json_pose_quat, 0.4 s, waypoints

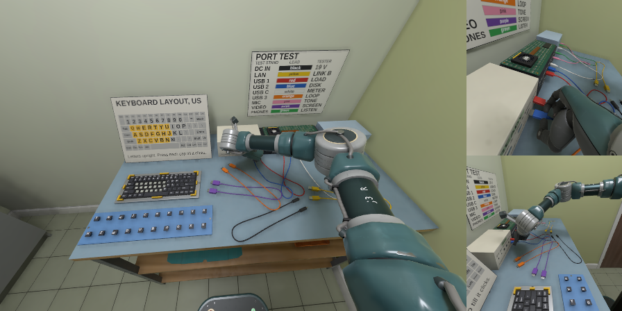R 660 -133 42, 43 0 -90, -2 -100 -1, 4, tips 16 33 106, 18 59 109, 6 45 62, -10 43 55, -23 42 51. Base. Head -4 45. Camera 136 -8 572, 70 -5 -71, -7 -100 0
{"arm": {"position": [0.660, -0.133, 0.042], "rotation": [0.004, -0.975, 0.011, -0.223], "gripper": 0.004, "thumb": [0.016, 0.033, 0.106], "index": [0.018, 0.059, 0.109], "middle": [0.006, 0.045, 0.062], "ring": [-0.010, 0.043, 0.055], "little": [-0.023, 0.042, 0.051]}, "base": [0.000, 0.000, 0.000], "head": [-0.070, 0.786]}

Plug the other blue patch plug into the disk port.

{"arm": {"position": [0.663, -0.129, 0.046], "rotation": [0.005, -0.974, 0.027, -0.226], "gripper": 0.000, "thumb": [0.017, 0.041, 0.101], "index": [0.020, 0.047, 0.102], "ring": [-0.010, 0.043, 0.056], "little": [-0.022, 0.042, 0.051]}, "base": [0.000, 0.000, 0.001]}
